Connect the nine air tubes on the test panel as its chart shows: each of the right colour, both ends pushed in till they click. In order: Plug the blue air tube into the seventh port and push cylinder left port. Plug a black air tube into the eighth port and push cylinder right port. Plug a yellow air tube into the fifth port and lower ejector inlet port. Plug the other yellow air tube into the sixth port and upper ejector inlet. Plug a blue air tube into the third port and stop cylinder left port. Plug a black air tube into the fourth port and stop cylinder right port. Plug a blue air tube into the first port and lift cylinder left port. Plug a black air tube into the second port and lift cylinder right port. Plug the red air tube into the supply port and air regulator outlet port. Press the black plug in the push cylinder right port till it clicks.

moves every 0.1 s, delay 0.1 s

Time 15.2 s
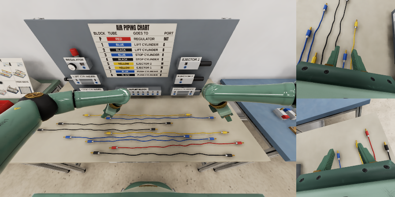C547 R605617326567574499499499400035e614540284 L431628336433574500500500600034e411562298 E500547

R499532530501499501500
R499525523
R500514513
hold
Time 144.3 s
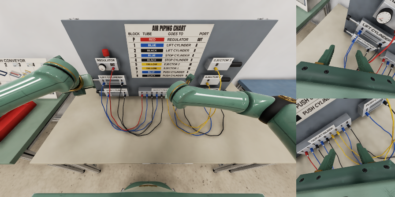C547 R545595339526574562592501460060e601559291 L422581340474574562592499539060e374554271 E500547

R550479485499510499500 L472515480500490500500
R550479485500510499500 L472516480499491500500
R550479485500510500500 L471516481499491501500
R550480486499510500500 L471515481500490501500
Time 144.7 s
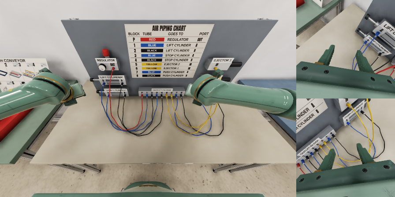C547 R566586332535574558585501447060e616550281 L410587331466574557586500552060e368552260 E500547

R551483485499510500500 L471515481500490500500
R552488485500509500500 L471515481500490500500
R553497485500509500500 L471515481500491500500
R553507486499510500500 L471515481500491500500
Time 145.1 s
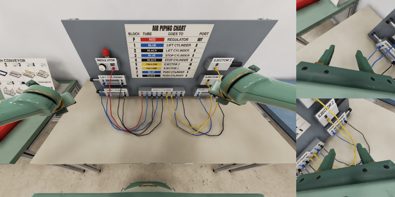C547 R588582326542574552577501437060e629546264 L398594324458574552577499563060e364549250 E500547

R552514487499510499500 L471515482500490500500
R550519488500509499500 L471515482500490500500
R549523487500509500500 L471515482499491500500
R548524487500509500500 L471515481499491500500
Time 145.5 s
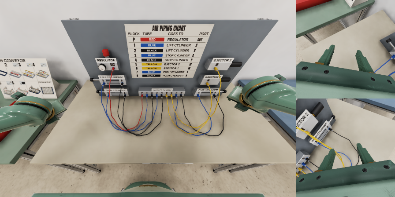C547 R609590321549574545568500426060e635544247 L385601316451575545568499574060e361544241 E500547

R546525488500509500500 L471516482500490501500
R545526489501509500500 L472518483500490501500
R544528489500509500500 L476520484500491500500
R543530489500509500500 L478520486500492500500
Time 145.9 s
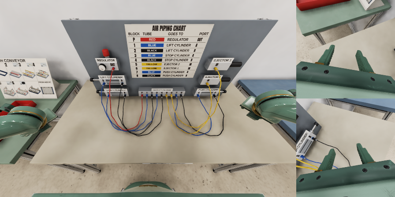C547 R629601316555574539557500418060e637541236 L373609309445574538556500583060e361541236 E500547

R537528490500508500500 L483519489500493500500
R530524492500506500500 L487518493
R519517495500503500500 L493513496500498500500
R508507497
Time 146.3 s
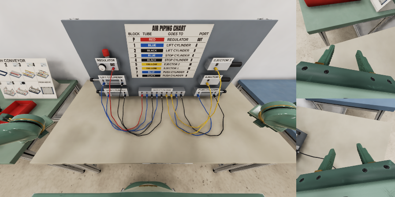C547 R642612313558574534550500413060e637541234 L367617306442574534550500586060e360542235 E500547

L500500499
R499500500
hold
R500500500
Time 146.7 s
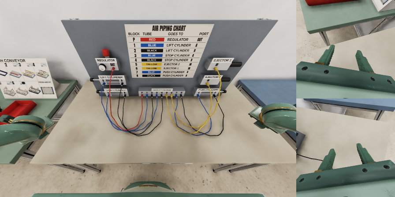C547 R642612312558574534550500413060e637541234 L367617305442574534550500586060e361542235 E500547

hold
L500500501
hold
hold
hold
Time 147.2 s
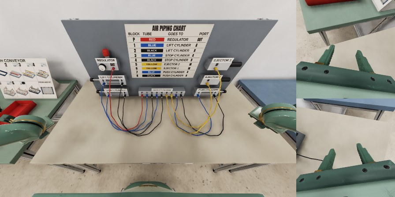C547 R642612312558574534550500413060e637541234 L367617306442574534550500586060e361542236 E500547

R496500509500496500465 L500498501500500500465
R492500519500490500500 L500497501
R490500526500486500500 L500496502
R489500530501484500500 L500496502
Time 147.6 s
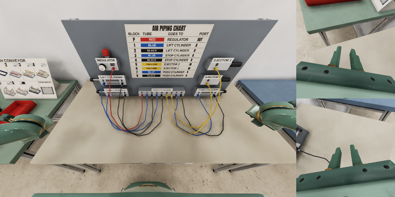C547 R640612319553574540560500420025e637542236 L367616306442574534550500586025e361542236 E500547

R487501533501483500500 L500495502
R487501533500482500500 L500495502
R487500533500482500500 L500495502
R487500533501482500500 L500495502
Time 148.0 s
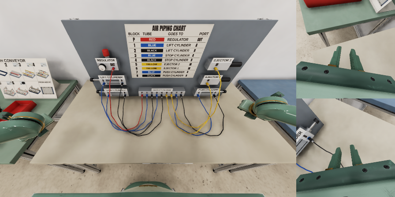C547 R635613333541575552578500438025e636546242 L367614307442574534550500586025e361541236 E500547

R487500534501482500500 L500495502
R487500534501482500500e496503516 L500495502
R487500534501482500500 L500495502
R488500534501482500500 L499495502
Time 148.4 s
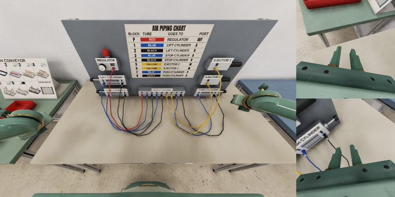C547 R629614348526574562592500460025e634548249 L367612308442574534550500586025e361541236 E500547

R488502533500482500500 L500495502
R488504533500482500500 L500496501
R489509531500483500500 L500497501
R490515528501484500500 L500496501
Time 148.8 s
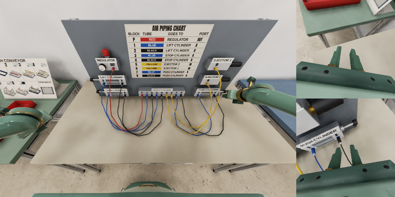C547 R624616362510575566599500485025e630551259 L367610309442574534550500586025e360541236 E500547

R493518521501487500500 L500496502
R495517514501491499500 L500497501
R498511507
hold
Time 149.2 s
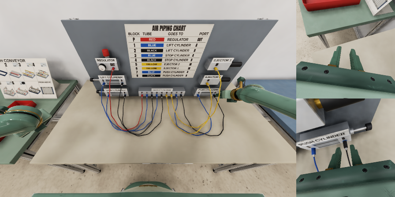C547 R622623369501574567600500499025e626555265 L367609310442574534550500586025e360541236 E500547

R500500499
hold
R500501500500500500496
R500506504
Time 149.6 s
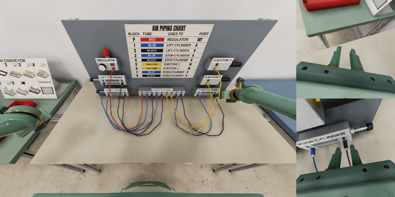C547 R622624369501574567600500499021e626555265 L367609310442574534550500586025e360541236 E500547

R500511508499499501500
R499512509
R499511509
R500509507
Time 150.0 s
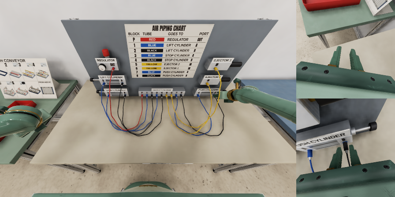C547 R622629372500575567600501500021e623558270 L367609310442574534550500586025e360541236 E500547

R500506505
L500499500
hold
hold
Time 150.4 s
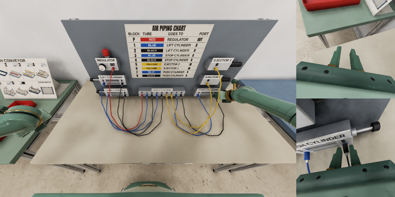C547 R622630374500575567600501500021e621559271 L367609310442574534550500586025e360541236 E500547

R500500500500500500479
hold
hold
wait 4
R500500503
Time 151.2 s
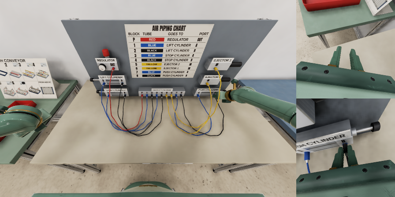C547 R622630374500575567600501500013e621560271 L367609310442574534550500586025e361541236 E500547

R500500506
R500501507
R500501508
R500501506501500500500
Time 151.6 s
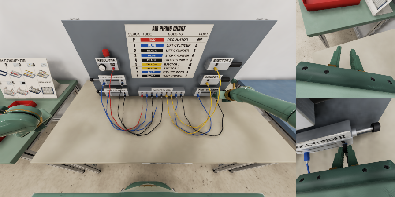C547 R622631375500575566600501500013e620560273 L367609310442574534550500586025e361541236 E500547

hold
R500500504
R500500502
R500500500
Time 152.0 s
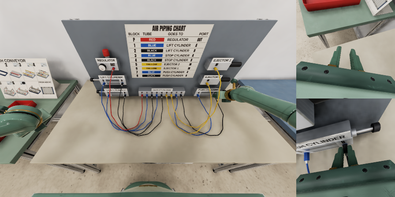C547 R622630375500575566600500500013e621560272 L367609310442574534550500586025e361541236 E500547

R500500499
hold
hold
R499500500500500500512
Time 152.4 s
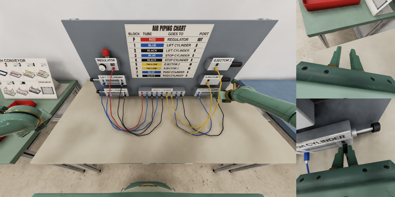C547 R622630374500575567600500500013e621560272 L367609310442574534550500586025e361541236 E500547

hold
hold
hold
R501497497
